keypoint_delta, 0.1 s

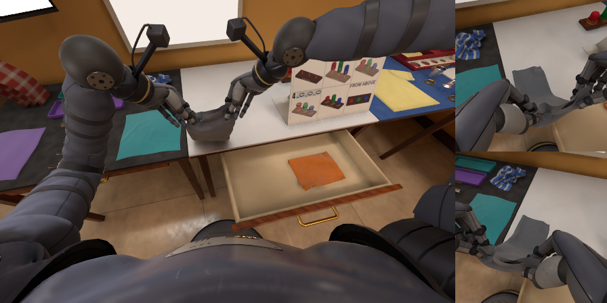R -1 312 322, -43 82 -38, -20 33 92, 0, tips 17 38 125, 21 52 126, 6 50 126, -13 47 122, -28 49 109. L -101 311 301, 55 82 -17, 19 -32 -93, 0, tips 15 -43 124, 23 -53 126, 6 -53 126, -13 -47 122, -28 -49 109. Base. Head -3 58. Camera 1303, 0 85 53, 100 0 0

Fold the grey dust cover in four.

R500496500t504543474i497473485m499486492r500500500l500501500 L500496500t507459474i495527487m499513493r500500500l500500500 B500500500
